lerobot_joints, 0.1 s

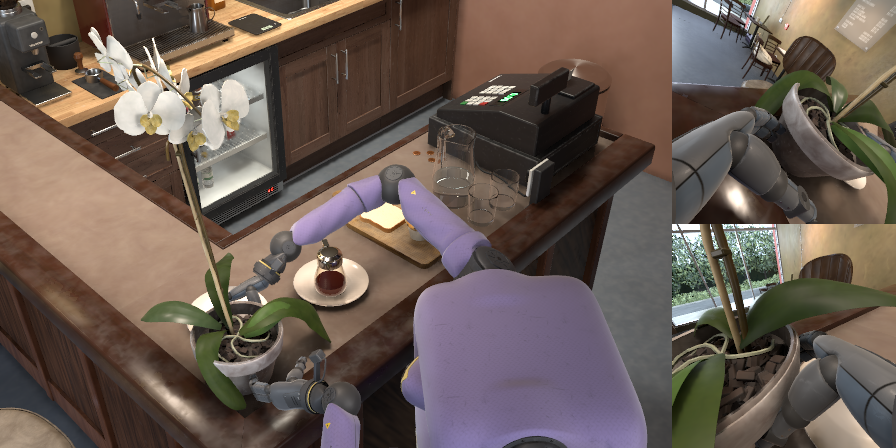R joints -60 121 49 96 136 -20 22, 560 -264 70, 0 73 -68, 100 -3 -4, 83, tips 13 -12 103, 26 94 106, 7 94 106. L joints 68 14 -75 112 20 -66 148, 468 -119 78, 16 -93 -33, -92 -27 29, 83, tips 17 11 104, 26 -93 106, 7 -93 106. Torso joints 429. Camera 334 962 1237, 1 -81 -59, -100 1 -2
{"right_j1.pos": -59.8, "right_j2.pos": 120.5, "right_j3.pos": 48.6, "right_j4.pos": 96.2, "right_j5.pos": 136.4, "right_j6.pos": -19.9, "right_j7.pos": 22.1, "right_grip.pos": 100, "right_thumb_x.pos": 12.7, "right_thumb_y.pos": -11.7, "right_thumb_z.pos": 103.5, "right_index_x.pos": 26.3, "right_index_y.pos": 93.8, "right_index_z.pos": 106.0, "right_middle_x.pos": 7.2, "right_middle_y.pos": 93.8, "right_middle_z.pos": 106.0, "left_j1.pos": 68.2, "left_j2.pos": 14.2, "left_j3.pos": -75.0, "left_j4.pos": 112.5, "left_j5.pos": 19.6, "left_j6.pos": -66.1, "left_j7.pos": 148.0, "left_grip.pos": 100, "left_thumb_x.pos": 16.8, "left_thumb_y.pos": 11.1, "left_thumb_z.pos": 104.1, "left_index_x.pos": 26.3, "left_index_y.pos": -92.8, "left_index_z.pos": 106.1, "left_middle_x.pos": 7.2, "left_middle_y.pos": -92.8, "left_middle_z.pos": 106.1, "t1.pos": 429.0}

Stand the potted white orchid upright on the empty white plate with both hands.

{"right_j1.pos": -59.0, "right_j2.pos": 121.7, "right_j3.pos": 47.4, "right_j4.pos": 97.4, "right_j5.pos": 135.9, "right_j6.pos": -18.3, "right_j7.pos": 23.6, "right_grip.pos": 100, "right_thumb_x.pos": 18.2, "right_thumb_y.pos": -10.6, "right_thumb_z.pos": 104.5, "right_index_x.pos": 26.3, "right_index_y.pos": 91.7, "right_index_z.pos": 106.6, "right_middle_x.pos": 7.2, "right_middle_y.pos": 91.7, "right_middle_z.pos": 106.6, "left_j1.pos": 68.4, "left_j2.pos": 12.6, "left_j3.pos": -75.1, "left_j4.pos": 110.4, "left_j5.pos": 19.8, "left_j6.pos": -64.8, "left_j7.pos": 147.3, "left_grip.pos": 100, "left_thumb_x.pos": 16.7, "left_thumb_y.pos": 10.8, "left_thumb_z.pos": 104.2, "left_index_x.pos": 26.3, "left_index_y.pos": -92.3, "left_index_z.pos": 106.4, "left_middle_x.pos": 7.2, "left_middle_y.pos": -91.8, "left_middle_z.pos": 106.6, "t1.pos": 428.9}
